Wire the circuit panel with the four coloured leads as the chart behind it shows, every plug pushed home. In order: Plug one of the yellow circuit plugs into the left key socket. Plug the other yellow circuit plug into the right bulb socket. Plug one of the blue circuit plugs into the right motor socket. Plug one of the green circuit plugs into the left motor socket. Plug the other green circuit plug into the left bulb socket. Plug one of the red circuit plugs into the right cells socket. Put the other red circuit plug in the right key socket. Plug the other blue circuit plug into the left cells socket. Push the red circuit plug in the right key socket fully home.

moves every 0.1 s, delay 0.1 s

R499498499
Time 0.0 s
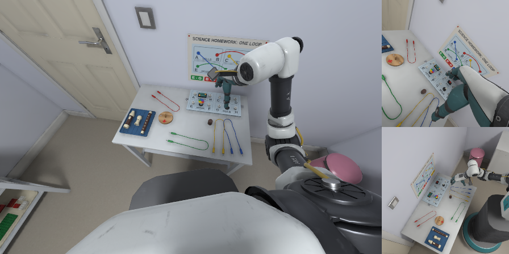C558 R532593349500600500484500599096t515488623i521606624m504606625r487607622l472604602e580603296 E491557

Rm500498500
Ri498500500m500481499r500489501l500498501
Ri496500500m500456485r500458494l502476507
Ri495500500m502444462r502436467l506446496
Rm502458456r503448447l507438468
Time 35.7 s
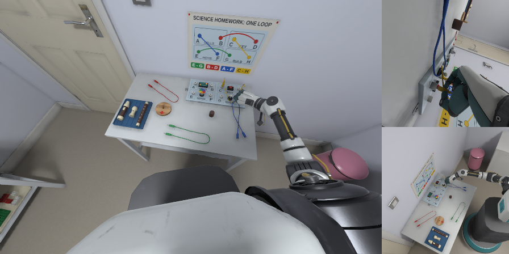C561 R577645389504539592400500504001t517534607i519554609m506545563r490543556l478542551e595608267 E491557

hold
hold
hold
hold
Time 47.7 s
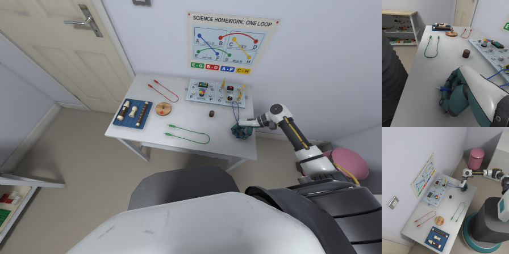C561 R564658324470585456417500556001t518534606i519556607m506544566r491540559l479540553e605601256 E491557

R499493502502500500500t501512494i502489494
R499482506506498500500i502488494m500501498
R498471513513495501500t501513493r500501499l500501499
R496466521520492502500m500501499
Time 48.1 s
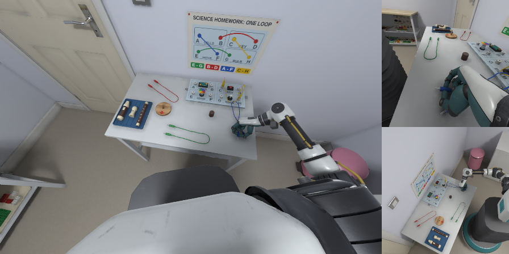C561 R564653327471588462416495554000t517534606i522555607m506545563r490541557l478541552e608597257 E491557

R494466529526490503500r500501499l500501499
R492468535529489502500r500501499
R490471538529489501500
R488474540529489500500
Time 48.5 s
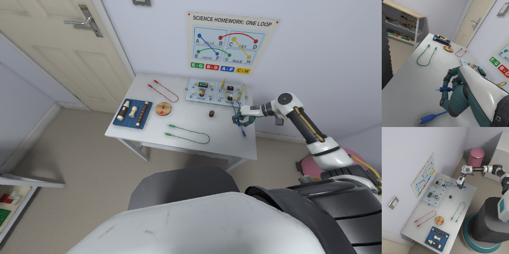C561 R562642341472596491410477536000t516534606i523555607m506545563r490542556l478542551e610593261 E491557

R487477541529490500500
R486479542529490499500
R484482542529490498500
R482484542529490497500
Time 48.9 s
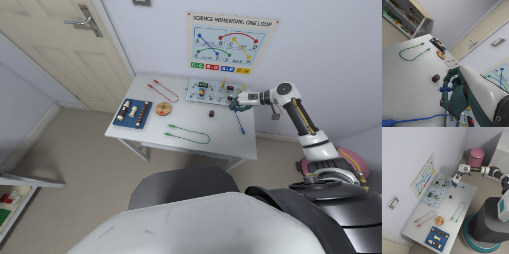C561 R557634358472593524406468513000t516534606i523555607m506545563r490543556l478542551e603599268 E491557

R480486543529490497500
R478488543529491496500
R476491543529491495500
R474495541529492494500
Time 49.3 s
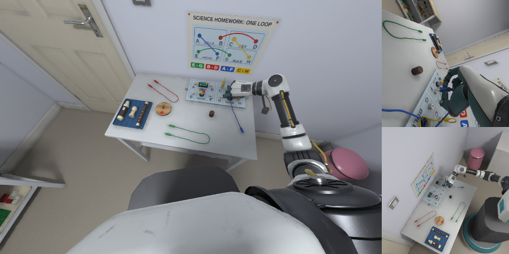C561 R549629376471579554404473489000t516534606i523555607m506545563r490543556l478542551e590606278 E491557

R471499539529492494500
R468505537529492493500
R469511531528493493500
R473517521524494493500
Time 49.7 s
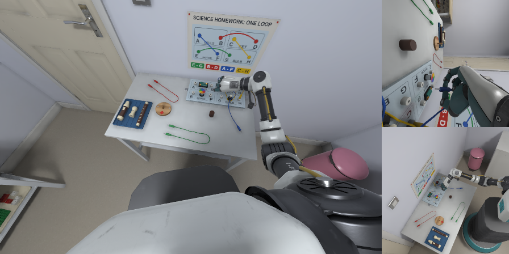C561 R538631392470557576405489471000t516535606i523555608m506545563r490543556l478542551e574611286 E491557

R480521511518495495500
R487522504511497497500
R492520500506499499500
R496515499
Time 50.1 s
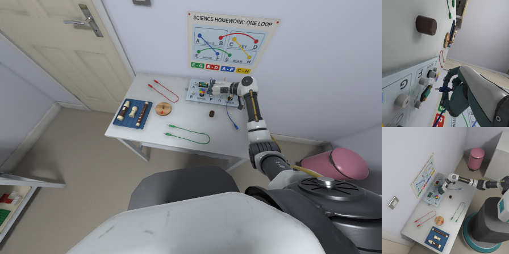C561 R532639396469544584406499466000t516535606i523555608m506545563r490543556l478542551e568614286 E491557

R498508498
R499502499
hold
hold
